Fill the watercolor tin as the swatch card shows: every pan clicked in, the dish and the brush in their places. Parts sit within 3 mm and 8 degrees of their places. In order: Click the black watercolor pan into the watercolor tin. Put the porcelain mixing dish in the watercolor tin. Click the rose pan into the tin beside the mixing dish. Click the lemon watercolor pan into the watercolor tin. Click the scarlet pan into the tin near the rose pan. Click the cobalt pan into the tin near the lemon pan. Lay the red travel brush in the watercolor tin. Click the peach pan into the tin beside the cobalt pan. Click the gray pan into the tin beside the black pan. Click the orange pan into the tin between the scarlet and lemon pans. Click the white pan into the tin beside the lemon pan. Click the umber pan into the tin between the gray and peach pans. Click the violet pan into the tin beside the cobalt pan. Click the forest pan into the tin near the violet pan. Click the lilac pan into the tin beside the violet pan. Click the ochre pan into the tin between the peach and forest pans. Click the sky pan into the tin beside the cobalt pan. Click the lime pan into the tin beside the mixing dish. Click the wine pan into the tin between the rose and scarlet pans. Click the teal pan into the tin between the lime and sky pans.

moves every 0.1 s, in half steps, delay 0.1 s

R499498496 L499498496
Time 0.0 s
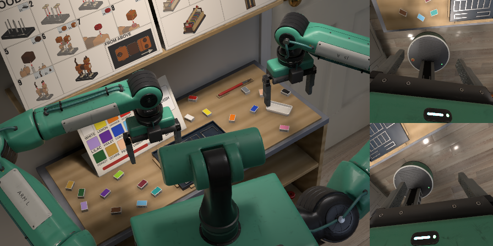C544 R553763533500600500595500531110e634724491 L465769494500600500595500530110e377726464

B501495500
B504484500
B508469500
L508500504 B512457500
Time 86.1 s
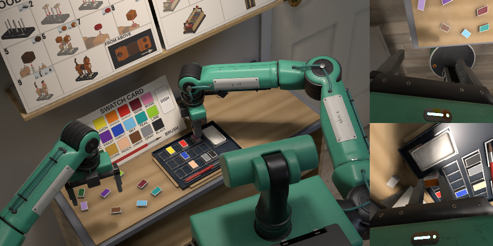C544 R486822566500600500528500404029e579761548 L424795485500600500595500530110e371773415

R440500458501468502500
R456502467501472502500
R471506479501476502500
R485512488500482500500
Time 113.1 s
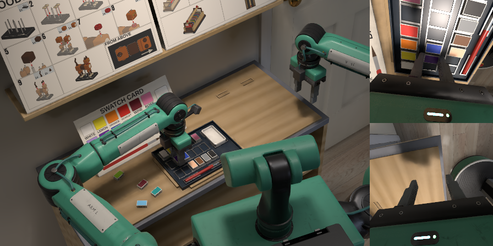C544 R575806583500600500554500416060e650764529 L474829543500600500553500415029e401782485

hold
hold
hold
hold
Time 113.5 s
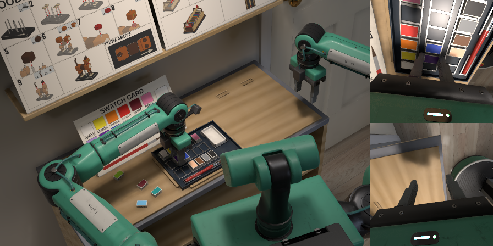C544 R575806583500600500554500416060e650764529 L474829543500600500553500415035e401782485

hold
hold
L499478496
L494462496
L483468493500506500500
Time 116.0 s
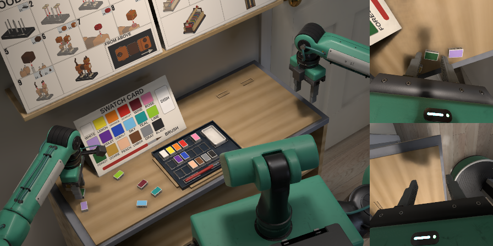C544 R575806583500600500554500416060e650763529 L402828517500600500497500400041e372784428

hold
L502498499
hold
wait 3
L504498499
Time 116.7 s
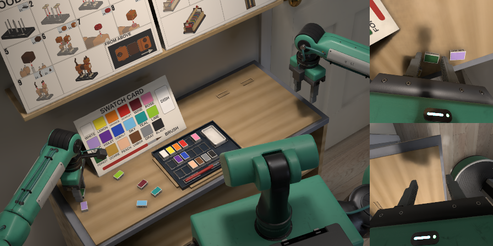C544 R575806583500600500554500416060e650763529 L401830517500600500497500400041e372784428

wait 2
L499498498
hold
L499498498500500500477
hold
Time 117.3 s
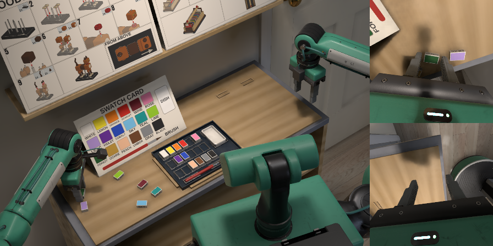C544 R575806583500600500554500416060e650763529 L402830517500600500497500400040e372784428

hold
hold
L502490499
L502474499
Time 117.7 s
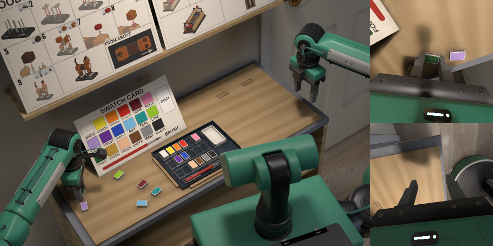C544 R575806583500600500554500416060e650763529 L402830517500600500497500400029e372784428

L511468500500496500500
L529476503500490500500
L554486508500484500500
L579492512500482500500
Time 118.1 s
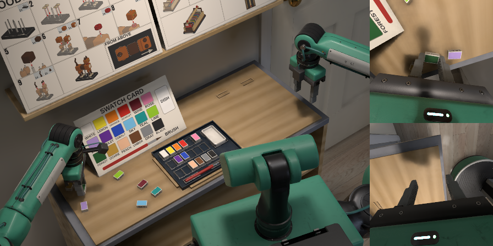C544 R575806583500600500554500416060e650763529 L406825518500600500502500400029e372783432

L595492515500480500500e515494558
L604492518500480500500e521488571
L607492519499480498500
L608494516499480498500
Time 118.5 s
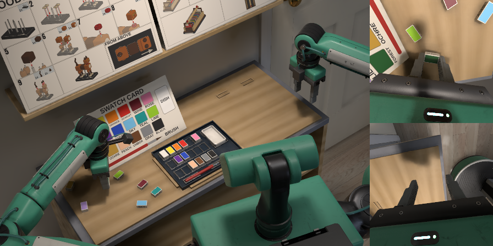C544 R575806583500600500554500416060e650764529 L427824521499600500517500402029e376781446

L608494516502480499500
L608498516502480499500
L606498517500480500500e548492585
L606498517499478498500e551492582
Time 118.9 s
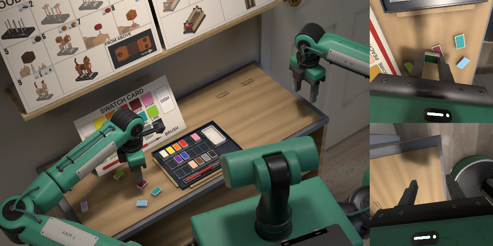C544 R575806583500600500554500416060e650764529 L448823525500600500531500405029e382781459

L600498517501478497500e552492575
L586500514502480499500
L565502509500482500500
L542506504500484500500
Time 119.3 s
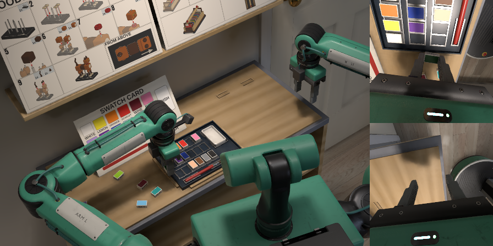C544 R575806583500600500554500416060e650764529 L471823529500600500547500412029e395779478

L522510503499488498500
L506518500
L499518498502500499500
hold
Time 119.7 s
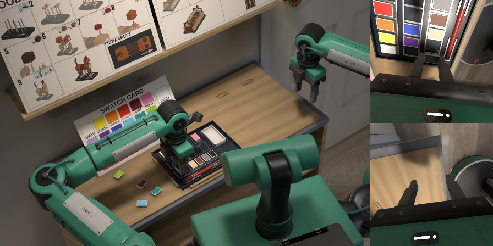C544 R575806583500600500554500416060e650764529 L476827530500600499553499415029e397780480

hold
hold
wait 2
L497500497
hold
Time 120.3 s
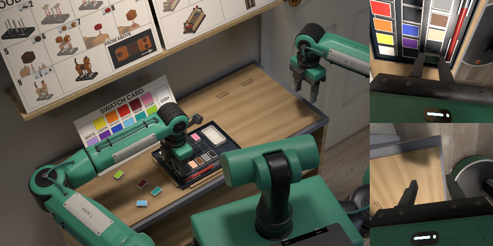C544 R575806583500600500554500416060e650764529 L476827530500600500553500415029e396781480

hold
hold
L499500498
L499504496500498500500
L499506496
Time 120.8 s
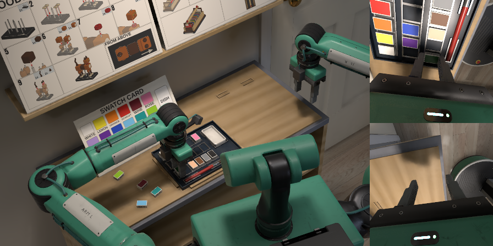C544 R575806583500600500554500416060e650764529 L475828530500600500554500416029e396781480

L499510498
L499514498
L499518498
L499520498
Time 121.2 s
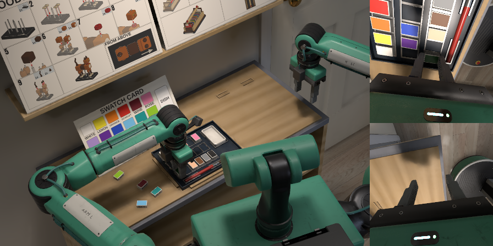C544 R575806583500600500554500416060e650764529 L475829530500600500554500416029e396782480

hold
L497508499
L497500499500500500510
L497498499500500500506
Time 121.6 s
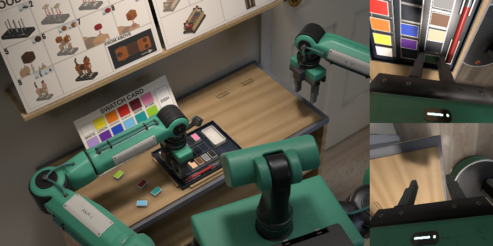C544 R575806583500600500554500416060e650764529 L475829530500600500554500416039e396782480

hold
L501496496
hold
hold
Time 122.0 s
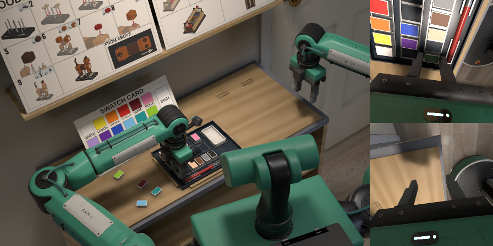C544 R575806583500600500554500416060e650764529 L475829530500600500554500416035e396782480

hold
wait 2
L499478498
L497462497
L482468492500504500500
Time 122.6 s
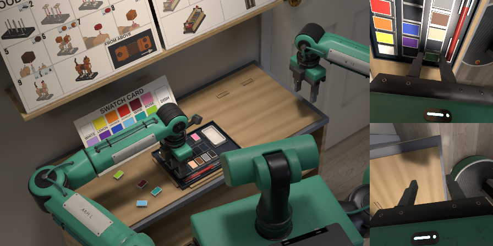C544 R575806583500600500554500416060e650764529 L475825530500600500554500416035e396780480

L462484484500508500509e475492471
L436492476500510500500e458494449
L416496467500512500500
L404498462500512500500
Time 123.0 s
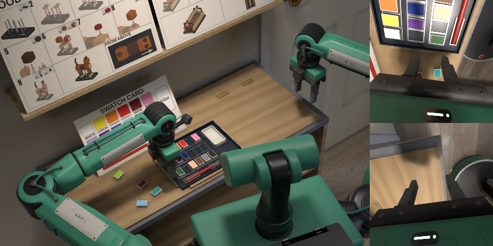C544 R575806583500600500554500416060e650764529 L462823525500600500547500412044e388779469

L400500459500512500500
L398502460500512500500
L399502462500512500500e459506409
L399504462498512501500e466500410
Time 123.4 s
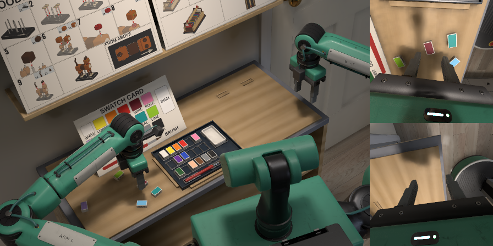C544 R575806583500600500554500416060e650764529 L440823517501600500539500408044e377781448

L399504462498512501500
L398504460501512502500
L401504461501512502500
L413506465500512500500
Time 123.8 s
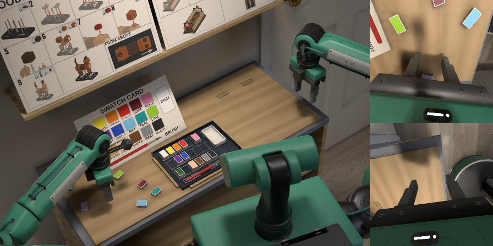C544 R575806583500600500554500416060e650764529 L418824509500600500530500405044e372783428

L429508473500510500500
L451508482501510502500
L470510487499508503500
L487518492
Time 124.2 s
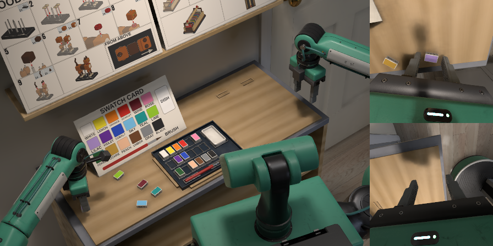C544 R575806583500600500554500416060e650764529 L406826505500600500523500403044e371784419

L497524497500502500500
L500516500
hold
L501498497
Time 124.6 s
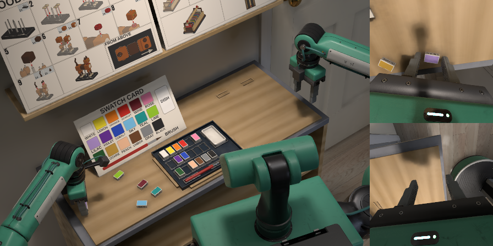C544 R575806583500600500554500416060e650764529 L405830504500600500522500402044e370785417

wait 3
L502498499
L504498499
hold
hold
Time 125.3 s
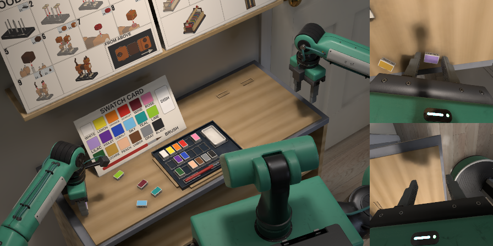C544 R575806583500600500554500416060e650764529 L405830504500600500522500402044e370785417

hold
L502498499500500500474
hold
hold
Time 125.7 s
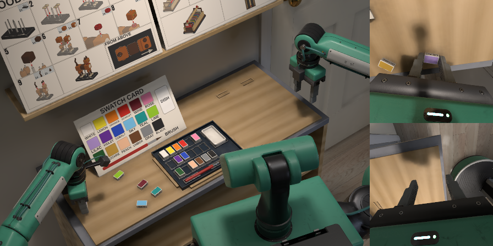C544 R575806583500600500554500416060e650764529 L406830504500600500522500402029e370785418

L499498498
L499490498
L499474498e501490504
L510468503500496500500e502488516
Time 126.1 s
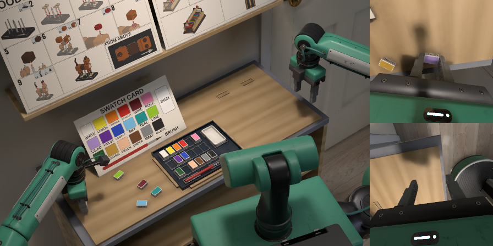C544 R575806583500600500554500416060e650764529 L405828504500600500522500402029e370784418

L526476512500492500500e502492529
L547488524500490500500e505496549
Re496498501 L569492537500490500500e508494569
L584492544500490500500
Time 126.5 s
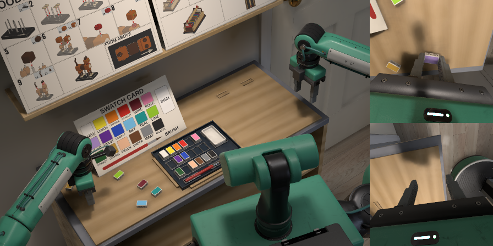C544 R575806583500600500554500416060e650763529 L413825508500600500528500404029e371783423

L590490549500488500500
L592494550502488499500
L594496549502488499500
L594496549500488500500e540492598
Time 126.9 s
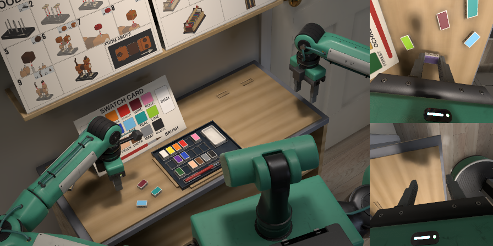C544 R575806583500600500554500416060e650763529 L435823521500600500537500407029e377782448

L593496552500488500500e545490596
L592496550502490499500e550490591
L592498550502490499500
L586498545502488499500
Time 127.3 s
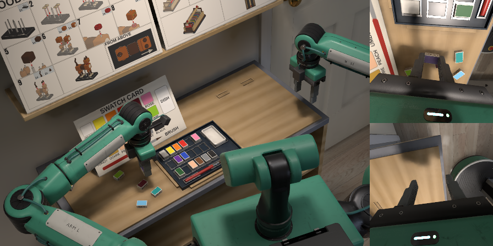C544 R575806583500600500554500416060e650763529 L456823532500600499545500411029e388779469

L574500539502488499500
L555502529502490499500
L536506519502490499500
L520512508
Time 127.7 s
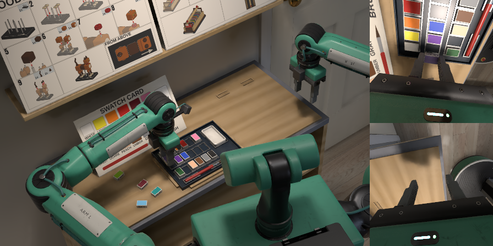C544 R575806583500600500554500416060e650763529 L469824539500600500552500415029e396780480

L507518502500498500500
L499518498
hold
hold
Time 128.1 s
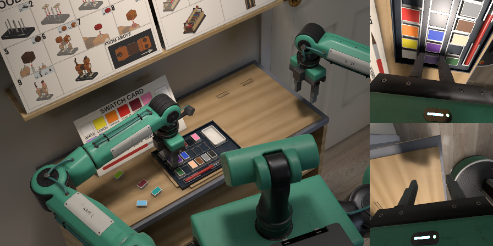C544 R575806583500600500554500416060e650763529 L470827540500600500553500415029e397782481

hold
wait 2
L497498497
hold
hold
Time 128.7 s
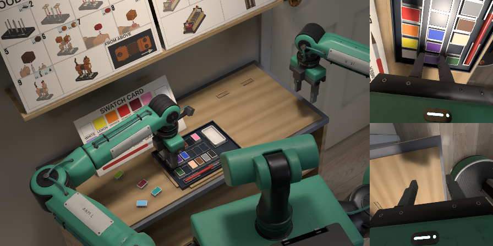C544 R575806583500600500554500416060e650763529 L469827540500600500553500415029e397781481

hold
L499500498
L499504498
L499506498
L499508498
L499514498
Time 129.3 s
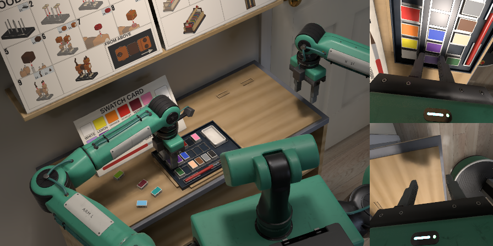C544 R575806583500600500554500416060e650763529 L469828540500600500553500415029e397782481

L499522498
L499524498
hold
Re495500504 L497508499e499498498
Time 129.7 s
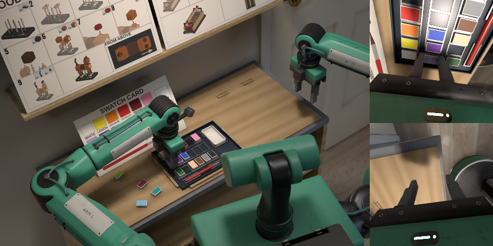C544 R575806583500600500554500416060e650763529 L470829540500600500553500415030e397783481

L497498497500498500510
L497496497500498500506
hold
hold
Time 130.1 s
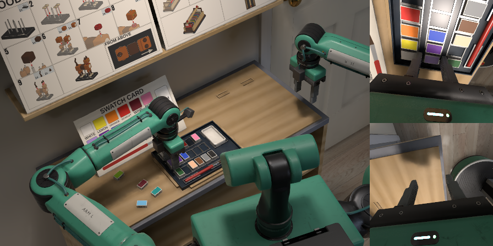C544 R575806583500600500554500416060e650763529 L469829540500600500554500416035e397782480

hold
hold
L499480498
L499462496500502500500
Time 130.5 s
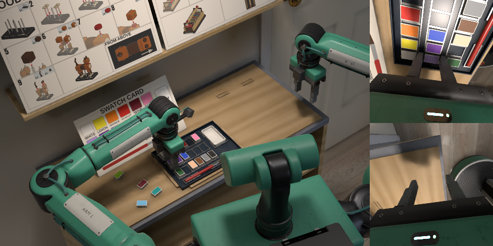C544 R575806583500600500554500416060e650763529 L469829540500600500554500416035e397781480

L488468485500508500500
L474484469500516500509
L453492453500520500500
L435496443500522500500
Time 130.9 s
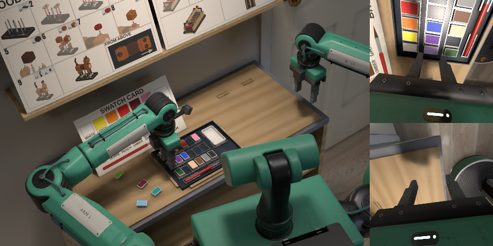C544 R575806583500600500554500416060e650763529 L465823535500600500546500411044e392779474

L420500442500524500500
L410500445498526501500e445502413
L403500456498524501500
L399500468500524500500
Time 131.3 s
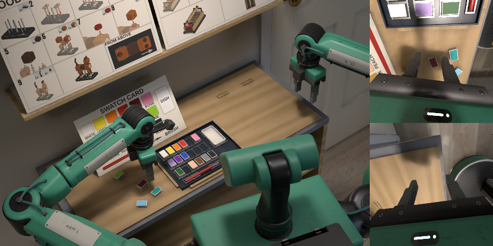C544 R575806583500600500554500416060e650763529 L450823525500600500531500405044e383780460

L399502479500524500500
L397504486498524501500
L396504495498524501500e483500447
L395502504500524500500
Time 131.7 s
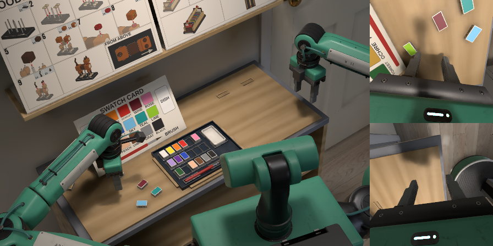C544 R575806583500600500554500416060e650764529 L425824520500600499511499401044e374782440

L395502510501524502500
L398504513501524502500
L412506517500524500500
L429506515501524502500
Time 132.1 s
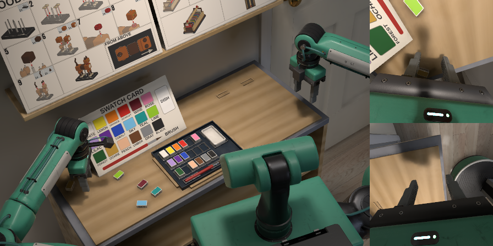C544 R575806583500600500554500416060e650764529 L402825522500600500493500400044e373783434

L451508511501522502500
L470510506501516502500
L486518503501508502500
L496522501
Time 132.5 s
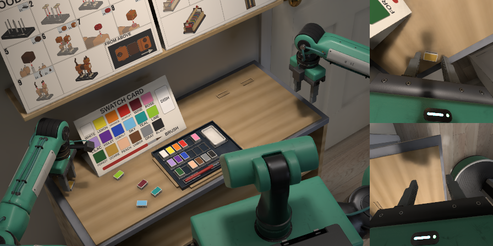C544 R575806583500600500554500416060e650764529 L392827525500600500478500402044e373784434

L502514499
L502504499
hold
hold
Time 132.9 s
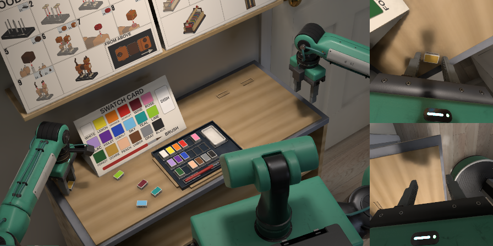C544 R575806583500600500554500416060e650764529 L392830525500600500478500402044e373785434

hold
hold
L504498499
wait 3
L501498497500502500474
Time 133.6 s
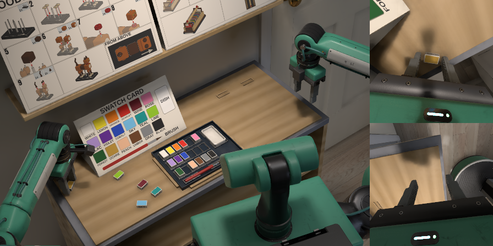C544 R575806583500600500554500416060e650764529 L392830525500600500478500402044e373785434

hold
hold
hold
L502488499e499492504
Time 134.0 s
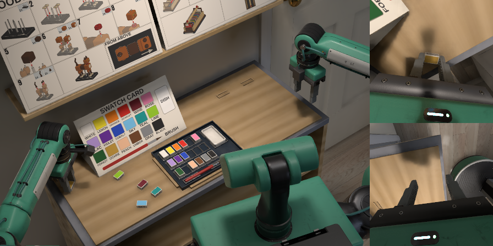C544 R575806583500600500554500416060e650764529 L392830525500600500477500403029e373785434

L502472499e501486504
L509468497502494499500
L526480495500488500500
L548488491500484500500
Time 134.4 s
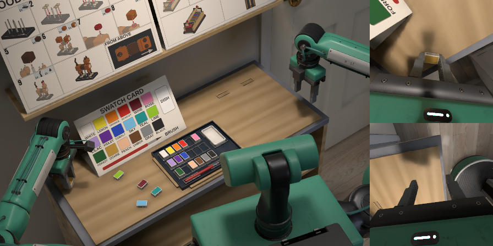C544 R575806583500600500554500416060e650763529 L395825525500600500482500402029e373783434

L571490490500480500500
L587492488500478500500
L597494491499478498500e510492533
L599494492499480498500e512490540
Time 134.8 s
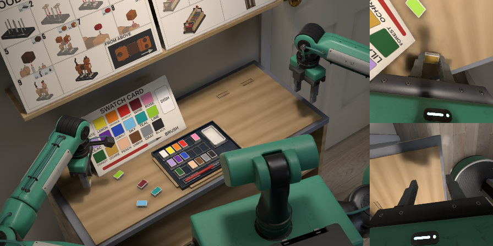C544 R575806583500600500554500416060e650763529 L413824523500600500498500400029e374782438

L598494495500480500500
L599494498500478500500
L598494501499478498500
L599496505499480498500
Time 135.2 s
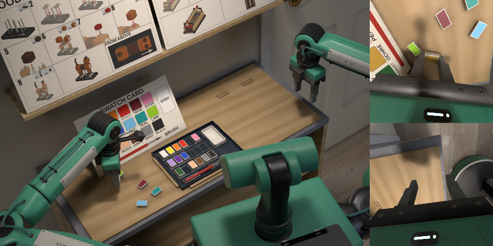C544 R575806583500600500554500416060e649764529 L434823522499600500514500401029e377781449

L599498509500480500500
L598498512502478499500
L596498514502478499500e541494572
L596498519499478498500e549490576
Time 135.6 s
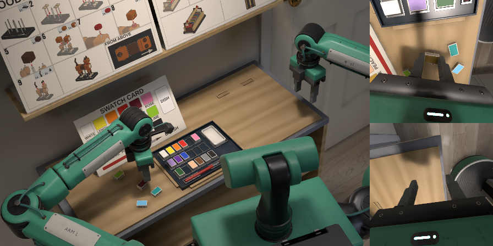C544 R575806583500600500554500416060e650763529 L456823525499600500530500405029e385780465

L595498523499480498500e555490576
L587500524502480499500
L573500525502478499500
L554502519500480500500
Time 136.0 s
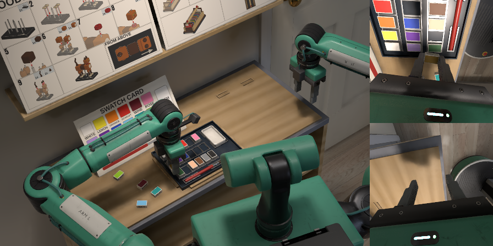C544 R575806583500600500554500416060e650763529 L475823531500600500546500411029e397779480

L536504511500484500500
L519510506502488499500
L507518502
L499518498
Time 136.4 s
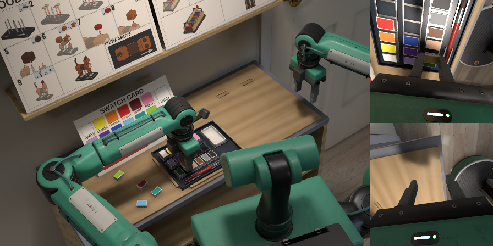C544 R575806583500600500554500416060e650763529 L481826533500600500553500415029e401780485

hold
hold
L499498498
hold
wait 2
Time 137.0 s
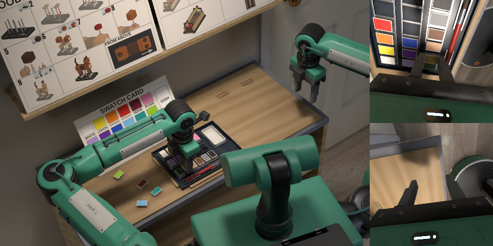C544 R575806583500600500554500416060e650763529 L480827533500600500553500415029e401781484

hold
L497500497
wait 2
L499498498
hold
L499500498
L502504499
L502506499
